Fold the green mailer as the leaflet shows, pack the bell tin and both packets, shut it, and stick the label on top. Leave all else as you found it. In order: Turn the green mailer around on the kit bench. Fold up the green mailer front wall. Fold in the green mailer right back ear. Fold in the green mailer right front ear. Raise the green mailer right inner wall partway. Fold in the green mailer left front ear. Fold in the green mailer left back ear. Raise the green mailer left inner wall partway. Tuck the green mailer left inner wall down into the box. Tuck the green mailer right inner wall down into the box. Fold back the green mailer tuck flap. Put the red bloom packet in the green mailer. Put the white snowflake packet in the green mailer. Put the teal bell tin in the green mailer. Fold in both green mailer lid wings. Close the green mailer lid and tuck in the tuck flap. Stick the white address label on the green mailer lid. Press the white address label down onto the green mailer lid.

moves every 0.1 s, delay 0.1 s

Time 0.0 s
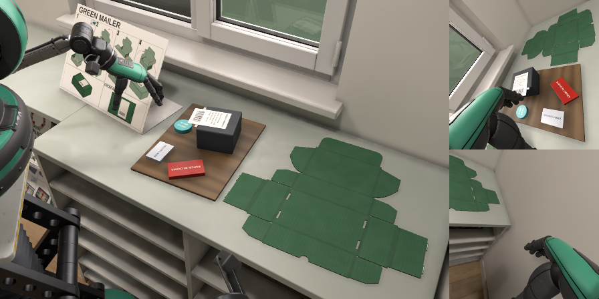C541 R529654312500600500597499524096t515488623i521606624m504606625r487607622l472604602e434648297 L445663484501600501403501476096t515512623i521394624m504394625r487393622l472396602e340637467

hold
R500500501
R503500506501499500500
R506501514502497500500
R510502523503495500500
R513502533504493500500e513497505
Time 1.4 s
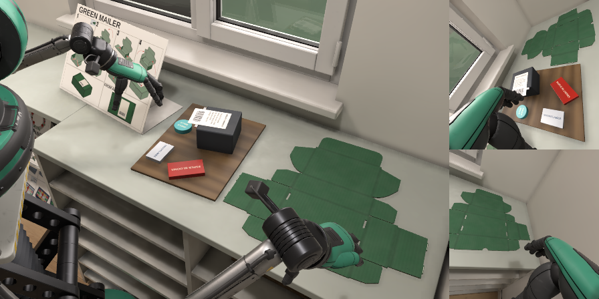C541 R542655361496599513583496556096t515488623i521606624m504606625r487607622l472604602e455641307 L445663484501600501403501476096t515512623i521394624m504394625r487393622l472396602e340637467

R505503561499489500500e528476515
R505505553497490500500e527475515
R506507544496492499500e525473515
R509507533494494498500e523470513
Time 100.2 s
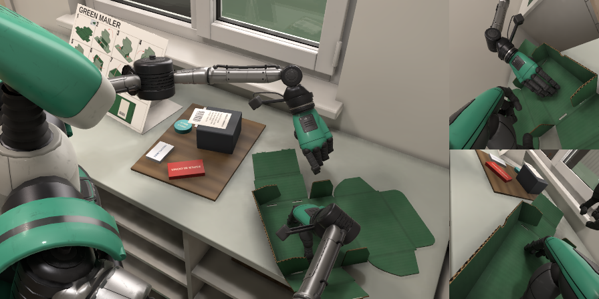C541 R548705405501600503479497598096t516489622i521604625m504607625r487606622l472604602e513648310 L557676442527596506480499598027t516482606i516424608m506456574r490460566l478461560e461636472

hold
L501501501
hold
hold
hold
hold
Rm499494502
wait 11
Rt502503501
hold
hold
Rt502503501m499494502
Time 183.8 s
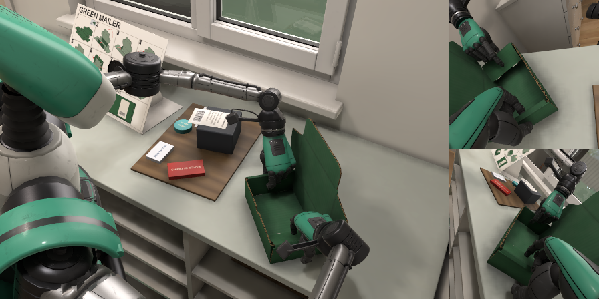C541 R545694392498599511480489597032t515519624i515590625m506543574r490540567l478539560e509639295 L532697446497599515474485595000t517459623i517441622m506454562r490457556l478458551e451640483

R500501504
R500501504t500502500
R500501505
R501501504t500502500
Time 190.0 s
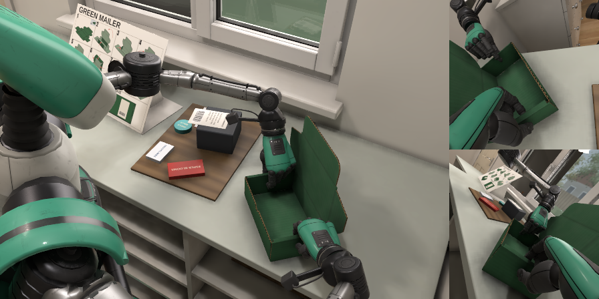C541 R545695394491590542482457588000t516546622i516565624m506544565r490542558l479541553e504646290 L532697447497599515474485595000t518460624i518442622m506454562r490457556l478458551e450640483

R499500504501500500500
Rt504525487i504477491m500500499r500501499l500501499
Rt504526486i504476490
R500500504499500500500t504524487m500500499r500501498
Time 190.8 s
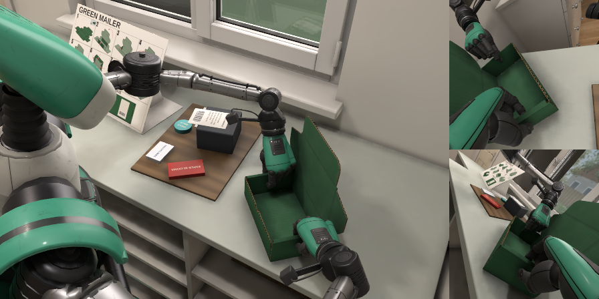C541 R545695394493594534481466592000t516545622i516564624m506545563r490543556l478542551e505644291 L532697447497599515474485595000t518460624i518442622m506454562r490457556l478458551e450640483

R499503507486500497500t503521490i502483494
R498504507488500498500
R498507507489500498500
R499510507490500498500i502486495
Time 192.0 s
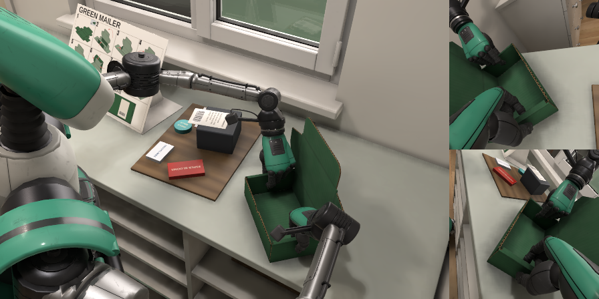C541 R545698395502600497480503598000t516540624i517558621m506545562r490543556l478542551e513637302 L532697447497599515474484595000t517460624i517442622m506454562r490457556l478458551e451640483

hold
hold
R499521502498499502500
hold
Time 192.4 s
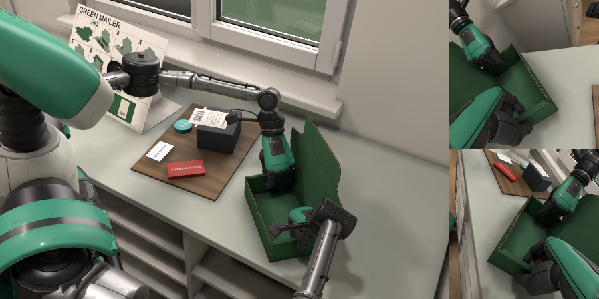C541 R545698396503600493481507598000t516539624i518557621m506545560r490543556l478542551e513637303 L532697447497599515474485595000t517460624i517442622m506454562r490457556l478458551e451640483

hold
hold
hold
Lt505475488
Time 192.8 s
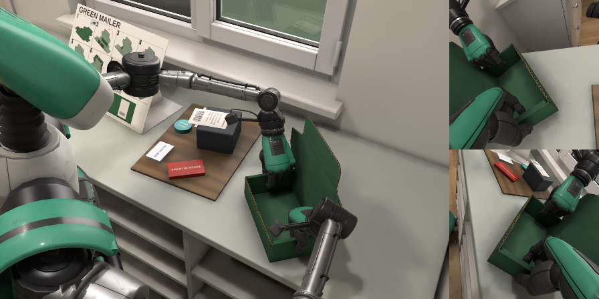C541 R545698396503600493480508598000t516539624i518557621m506545560r490543556l478542551e513637303 L532697447497599515474485595000t517460624i517442622m506454562r490457556l478458551e451640483

hold
R499518502 L500509502
R499508502 L500504501
R498498502 L499499501
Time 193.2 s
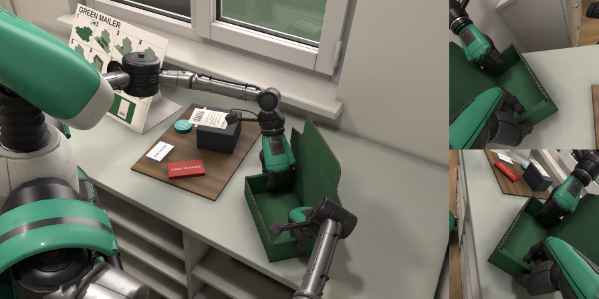C541 R545698396503600492480508598000t516539624i518557621m506545560r490543556l478542551e513637303 L532697447497599515474484595000t517460623i517442622m506454562r490457556l478458551e451640483

R499492502 L499494501
R500487502500499500500 L500489501500499500500
R505487504500496500500t503525488i501486494 L500487500500496500500
R511491506500494500500 L500491501500493500500
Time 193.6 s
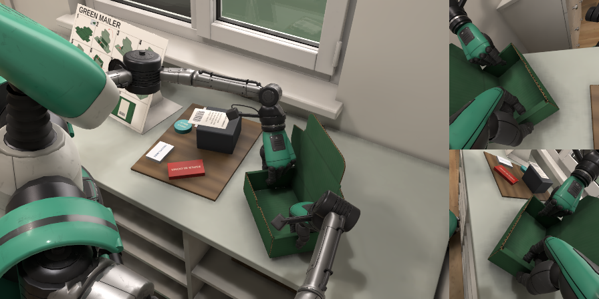C541 R545694397502600492477509597000t516541624i518559622m506545563r490543556l478542551e514636304 L532693448496599516472484595000t518460624i518442622m506454562r490457556l478458551e450638484

R514496509500492500500 L501497502499492500500
R515500509500491500500 L501501502499492500500
R515502509500491500500 L501502502500492500500
R513503508500493500500e505499521 L501503501500492500500
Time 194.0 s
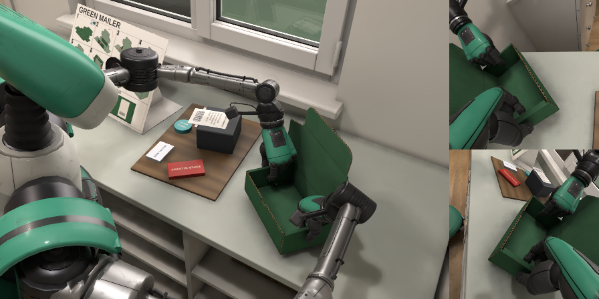C541 R551693399503600492467509594000t515541624i517559622m506545563r490543556l478542551e516636310 L532693449494599514462484591000t518460624i518442622m506454562r490457556l478458551e448638485

R507506505500496500500 L500506500
R502508502 L499509499
R499510501 L499510499
R500509501 L500509499
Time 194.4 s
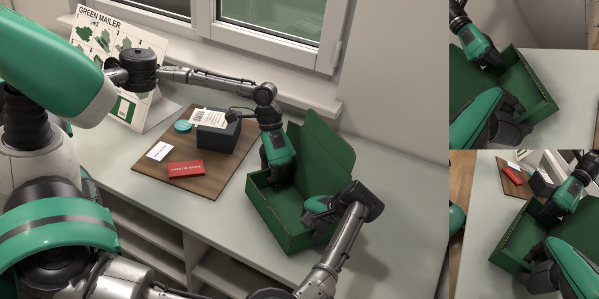C541 R554696401503600492462508592000t515541624i517559622m506545563r490543556l478542551e517637316 L532696449494599514457484589000t518460624i518442622m506454562r490457556l478458551e447639486

R500507501 L500508499
R499505501 L500506499
hold
hold
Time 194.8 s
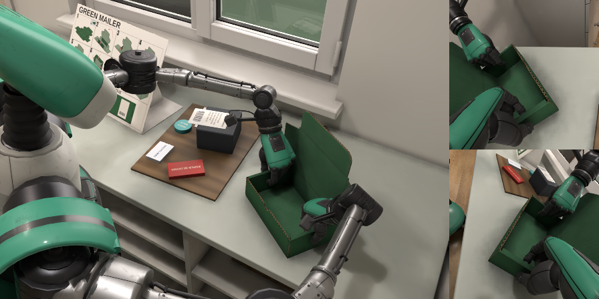C541 R554698401503600492462508592000t515540624i517559622m506545562r490543556l478542551e517638316 L532697449494599514457485589000t518460624i518442622m506454562r490457556l478458551e447640486

R500501500t502518493i502490497
R500499500t500505498i500497499
R499498500t500499500i500501500
R499494501t500499500 L500504499
R500481501503500501500t500499500i500502500
R501467501505500503500t501499499i500503500m500500499
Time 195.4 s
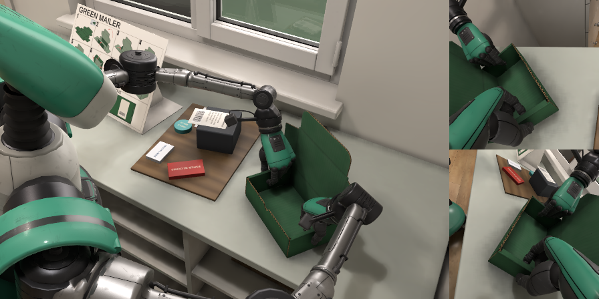C541 R554696401503600492462508592001t514537625i517560622m506545563r490543556l478542551e517637315 L532697449494599514457485589000t518461624i518442622m506454562r490457556l478458551e447640486

R499457500506506505500t500493499i499508501m500500502r500499502l500499501
R498455499506514507500t501482499i499515503m500499506r500498504l500499504e497485482
R497459496505520508500t500483500i499514502m500499508r500497505l500499503
R497463495504523509500t500489501i499509502m500499507r500499506l501499505
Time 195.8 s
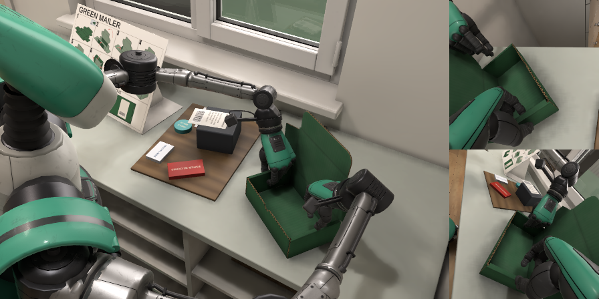C541 R553678401495600502475497597017t515525624i516572624m506544567r490541559l478541553e516632309 L532697449494599514457485589000t518460624i518442622m506454562r490457556l478458551e447640486

R497466494503525509500i500502501m500500505
R497466494502525509500i500499500m500500504r500500504l500500503
R496467495503525509500t500501500i500497500l500500502
R497467497504525509500r500500502l500500502 Lt502475488
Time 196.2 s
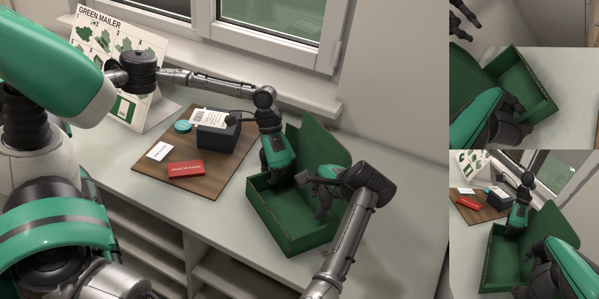C541 R551665399486599508507493599026t515519625i515576625m506544573r490541564l478540557e513628301 L532697449494599514457485589000t518460624i518442622m506454562r490457556l478458551e447640486

R499470500504525508500e493486486
R502473505505525507500r500500501e494486489
R505476510507525505500l501499501
R506479514508525504500
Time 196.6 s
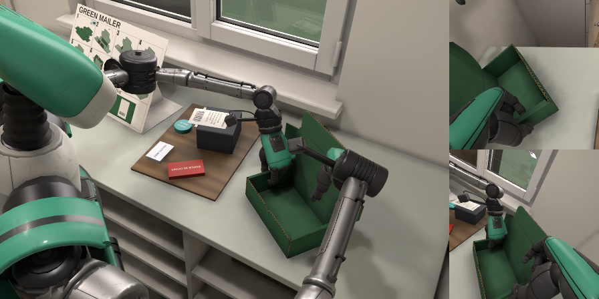C541 R550650401480595524548488587024t515519625i515574625m506544574r490541566l478540559e510622294 L532697449494599514457485589000t518460624i518442622m506454562r490457556l478458551e447640486

R507479516508525504500
R507479517508525504500
R508480518508525503500
R511482520508524501500
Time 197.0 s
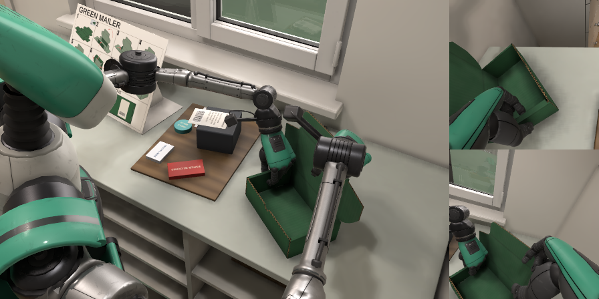C541 R553642407485591539573484566024t515519625i515574625m506544574r490540566l479539560e510620295 L532697449494599514457485589000t518460624i518442622m506454562r490457556l478458551e447640486

R522487529505519496500e511489526
R531494534501512492500e514490536 Le501497500
R523499524499506494500
R509501509
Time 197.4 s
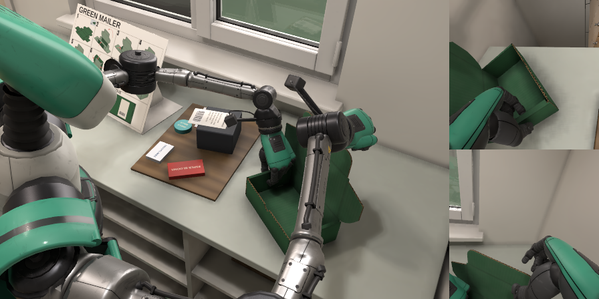C541 R563636420502588547587475542024t515519625i515574625m506544574r490540566l479539560e515615307 L532697449494599514457485589000t518460624i518442622m506454562r490457556l478458551e448639486

hold
hold
R501500500
hold
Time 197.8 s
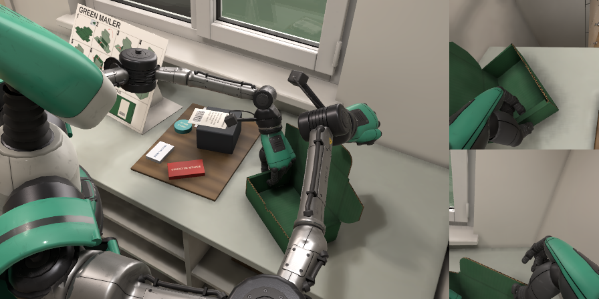C541 R564636421504588547587474541024t515519625i515574625m506544574r490540566l479539560e515615308 L532697449494599514457485589000t518460624i518442622m506454562r490457556l478458551e448639486

R501505499t500505500i500495500
R501514497
R502520497t500505500i500495500
R501521498t500505500i500495500
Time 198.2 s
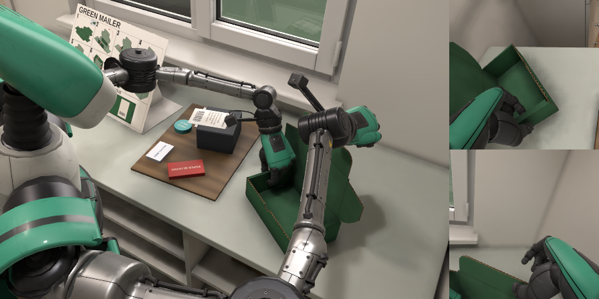C541 R564639421504588547587474541019t515523625i515571625m506544574r490540566l479539560e515616307 L532697449494599514457485589000t518460624i518442622m506454562r490457556l478458551e448639486

R500517500t500505500i500495500
R500513500t500505500i500495500
R501508500t500505500i500495500
R501505500t500505500i500495500
